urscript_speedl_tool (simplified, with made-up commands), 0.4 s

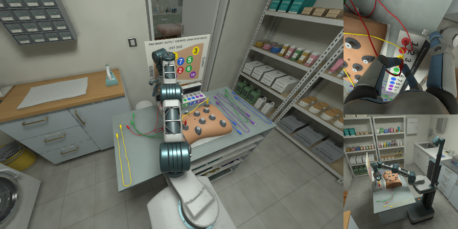R -33 525 719, 13 99 -1, 13 0 99, 5, tips 0 -11 157, 99 0 155, 0 13 158, -97 0 155. Base. Camera 1570, 0 71 70, 100 0 0

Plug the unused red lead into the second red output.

speedl(in_tool([0.005, 0.029, 0.078, -0.04, 0.11, -0.20]), a=5)
rq_move(255)
set_thumb([0.000, 0.000, 0.000])
set_index([0.000, 0.000, 0.000])
set_middle([0.000, 0.000, 0.000])
set_ring([0.000, 0.000, 0.000])
set_base([0.000, 0.000, 0.000])
